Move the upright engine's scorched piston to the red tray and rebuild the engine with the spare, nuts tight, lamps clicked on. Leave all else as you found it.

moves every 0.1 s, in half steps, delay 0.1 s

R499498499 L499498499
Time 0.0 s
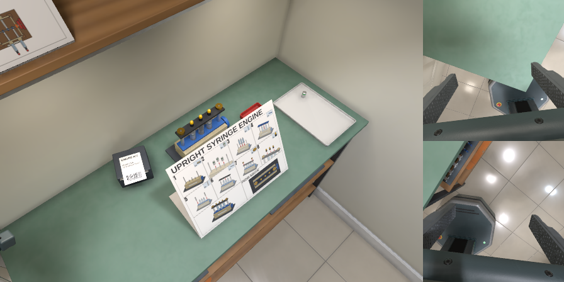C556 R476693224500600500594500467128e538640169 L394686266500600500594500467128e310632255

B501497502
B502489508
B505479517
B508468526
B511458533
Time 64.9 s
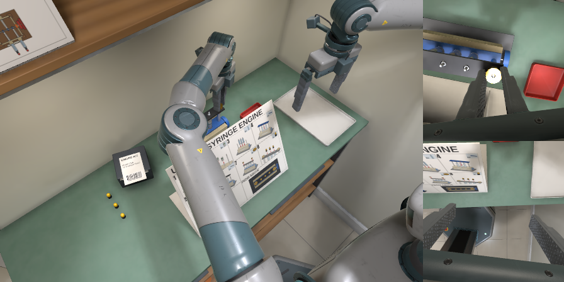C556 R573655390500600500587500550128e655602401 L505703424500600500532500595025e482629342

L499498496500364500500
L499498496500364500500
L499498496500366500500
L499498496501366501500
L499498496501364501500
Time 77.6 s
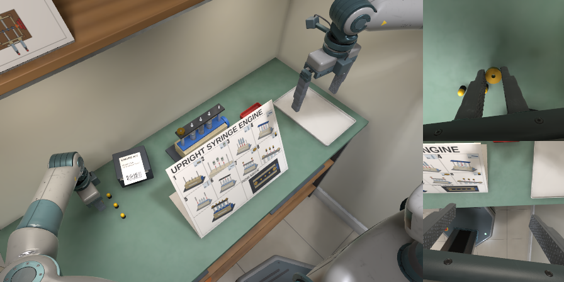C556 R572655390500600500587500550128e655602401 L402736341501600499434501575027e422638263

L500542500
L503520500
hold
hold
hold
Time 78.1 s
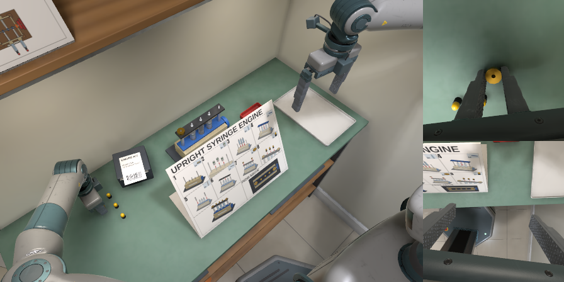C556 R572655390500600500587500550128e655602401 L401743341500600500435500576027e422643264

L503502500500500500518
hold
hold
hold
L503492497
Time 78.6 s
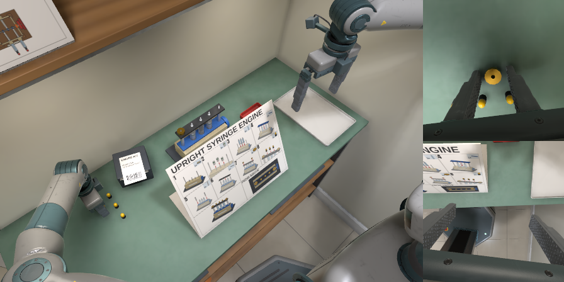C556 R572655390500600500587500550128e655602401 L401744341500600500435500576045e422643264

L503480497
L504462499
L510432501500506500500
L521408501500514500500
L537392503500526500500e501450487
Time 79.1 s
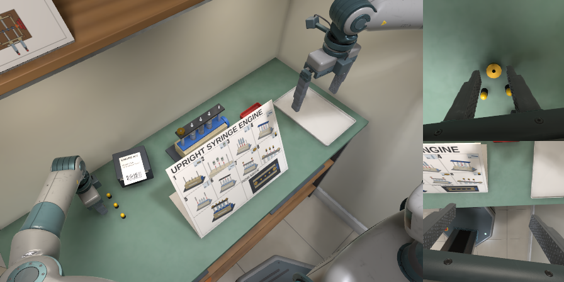C556 R572655390500600500587500550128e655602401 L403734341500600500438500578045e422639262

L552390504500536500500e503448489
L561390507500542500500e504450493
L564392507500544500500e506452497
L565396511499544499500
L568402514499544499500
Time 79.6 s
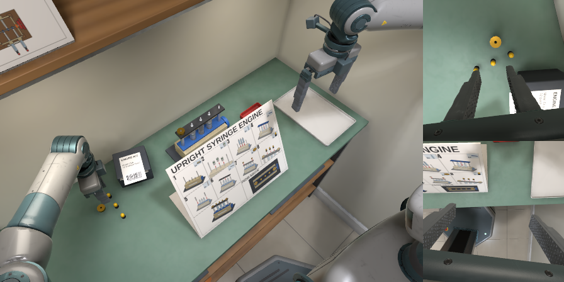C556 R572655390500600500587500550128e655602401 L413713342500600501461499592045e422630258

L569414524499546499500
L569426532500546500500
L572444544499546501500
L575456555499544501500
L579474568499544499500e523476582
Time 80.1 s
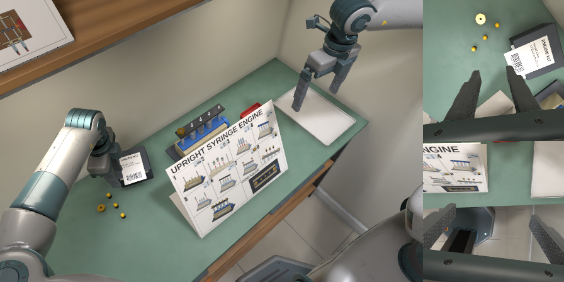C556 R572655390500600500587500550128e655602401 L430695350499600500498500600045e425621265

L582486576499544499500e526484590
L582498582500546500500e530492597
L584504589500546500500e534500602
L582508590501546499500e539504603
L584508592501544499500
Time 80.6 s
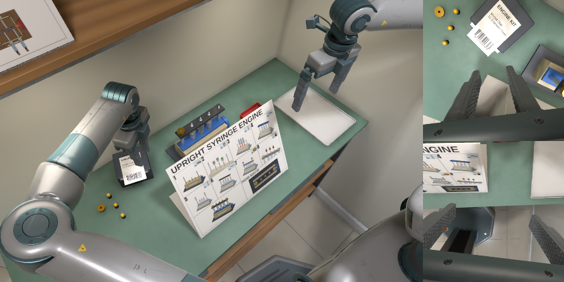C556 R572655390500600500587500550128e655602401 L447695369500600500532500595045e432618286

L584508592501544499500
L584508592501544501500
L582508590501544501500
L577508585501542501500
L563506568503534500500
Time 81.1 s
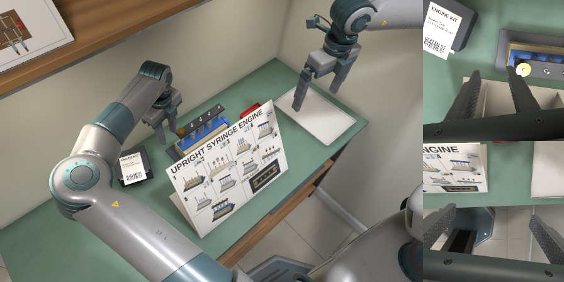C556 R572655390500600500587500550128e655602401 L464697387500600499559501581045e440620303

L545504548503524500500
L524502524501514499500
hold
hold
hold
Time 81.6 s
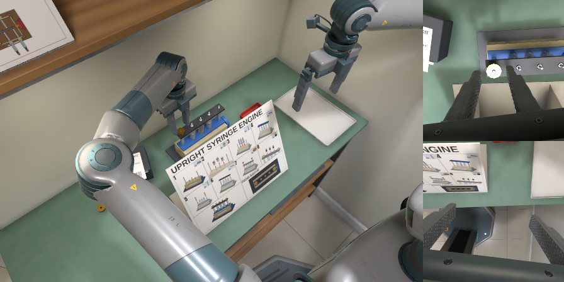C556 R572655390500600500587500550128e655602401 L471698396500600500570500571045e448622314

hold
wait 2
L500508497e504500504
L500518497e503508506
L500524497e503514508
L500526497
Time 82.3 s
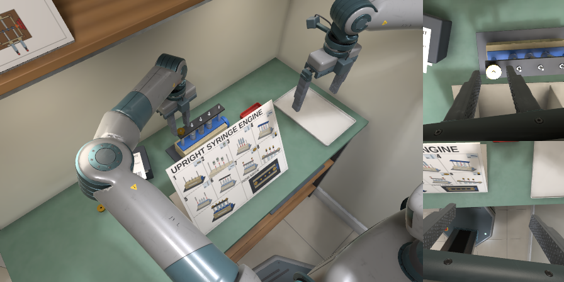C556 R573655390500600500587500550128e655602401 L471700396500600500570500571045e448623314

L500518497
L501508496501500501500
hold
L500498497500500500460
L499498499500500500460
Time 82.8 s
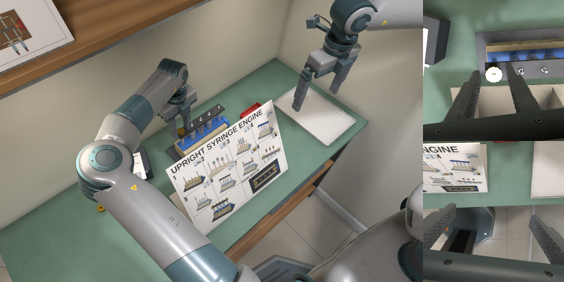C556 R572655390500600500587500550128e655602401 L471703395500600500570500571045e447624314

L501500499500500500464
L500500497
L500500497500492500500
L500500497500454500500
L500500497500412500500
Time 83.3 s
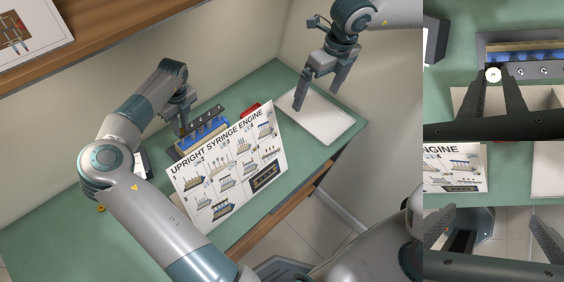C556 R572655390500600500587500550128e655602401 L471703396500600500564500577025e448624314

L500500497500382500500e509488506
L500500497500370500500
L500500497500368500500
L499500496500368500500
L499500496500368500500e510482504
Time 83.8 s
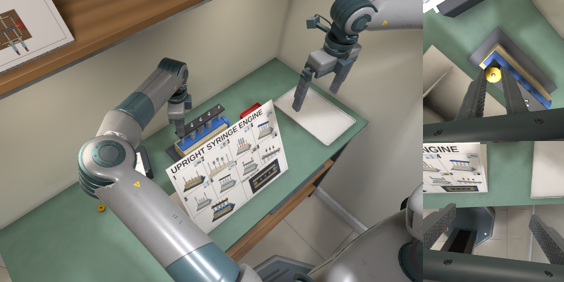C556 R573655390500600500587500550128e655602401 L471703396500600500476500597025e449621315

L499500496500366500500
L499500496500366500500
L500500494500366500500
L500500494500368500500e513482507
L500500494500368500500
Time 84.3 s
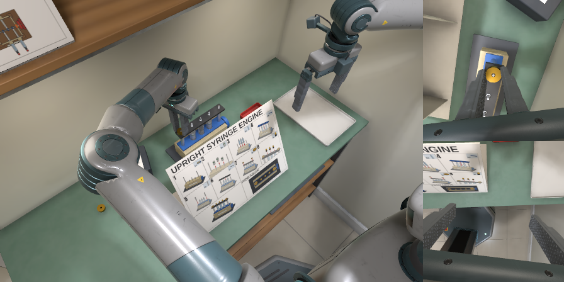C556 R573655390500600500587500550128e655602401 L471703396500600500408500540025e450617315

L500500494500368500500
L500500494500366500500
L500500494500366500500e518478510
L501500496500368500500
L501500496500368500500
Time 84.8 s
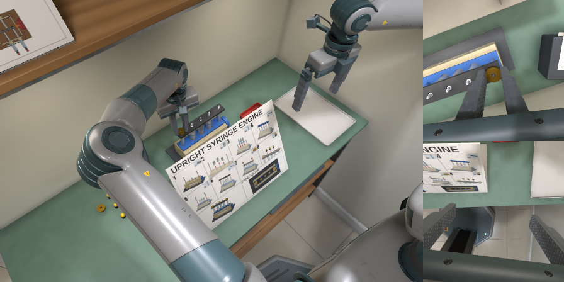C556 R572655390500600500587500550128e655602401 L471703396500600500423500436025e454610315

L501500496500368500500e523476511
L501500496500366500500
L501500496501366499500
L501500496501368499500
L501500496500368500500e531474514
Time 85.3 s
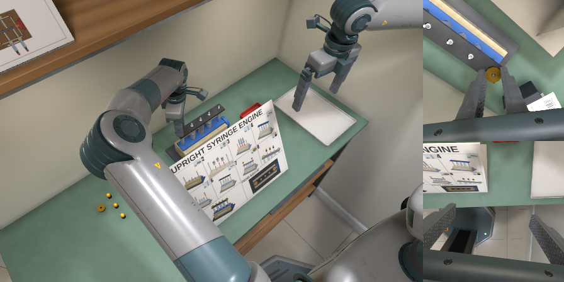C556 R572655390500600500587500550128e655602401 L471703396500600500514500401025e458604317

L501500496500368500500
L501500496500374500500
L501500496500412500500
L503500497500454500500
hold
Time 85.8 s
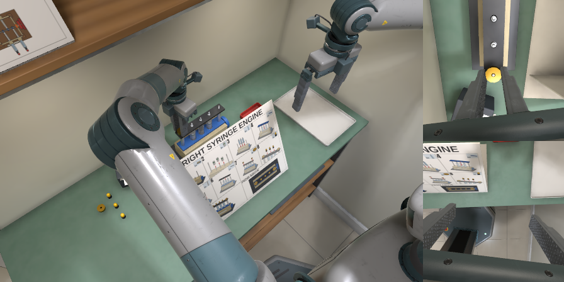C556 R573655390500600500587500550128e655602401 L471703396500600500578500438025e463598318

hold
hold
L501500496500502500510
hold
hold
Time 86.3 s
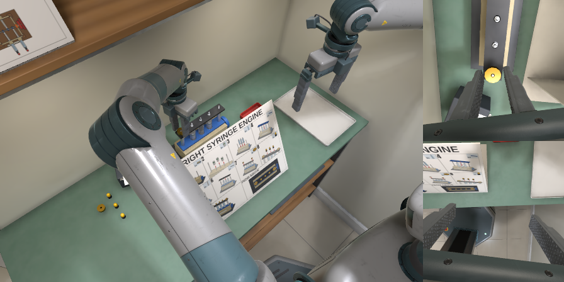C556 R572655390500600500587500550128e655602401 L471703395500600500580500440035e464598318

L499498499
L500498500500508500500
L501498499500546500500e467542496
L501498499500590500500e439576488
L497500497500620500500
L494498497500630500500
